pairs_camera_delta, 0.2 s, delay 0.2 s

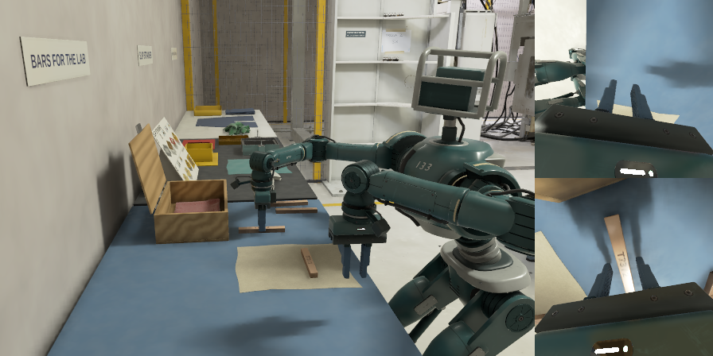R -18 150 1431, 0 96 28, -7 -28 96, 42. L 186 198 945, -1 96 27, -100 2 -9, 26. Base. Camera 563, 0 -96 -28

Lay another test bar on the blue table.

R: position x=+0 y=+13 z=+3 rotation rx=-0.1 ry=+0.0 rz=+0.1 | L: position x=+0 y=+0 z=+0
